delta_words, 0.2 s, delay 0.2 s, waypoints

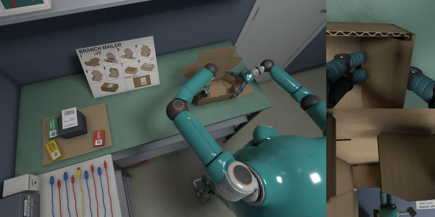R 421 907 631, -82 51 -25, 28 -2 -96, 126, tips 0 -94 132, 12 77 145, -12 81 143. L 220 918 562, -10 100 -2, -97 -10 -22, 32, tips 0 25 146, 12 -25 147, -12 -23 147. Base. Camera 959, 1 89 46, 100 -1 0

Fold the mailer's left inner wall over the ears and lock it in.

R near 1 tipaway 0 close 1t500503502i500497501m500498501 L left 2 down 3 tipaway 0 close 14t500490497i500508497m500507498 B500501500
